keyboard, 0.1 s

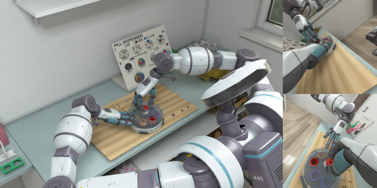R 20 1036 1294, 2 100 0, -88 2 -48, 21, tips 21 36 153, 34 75 155, 9 80 155. L -140 1097 1170, 3 100 4, -82 5 -57, 36, tips 72 -128 92, 37 -177 119, 6 -191 124. Base. Camera 1147, 0 59 80, 100 0 0

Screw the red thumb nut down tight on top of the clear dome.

R> f1 e7 x15 L> x15
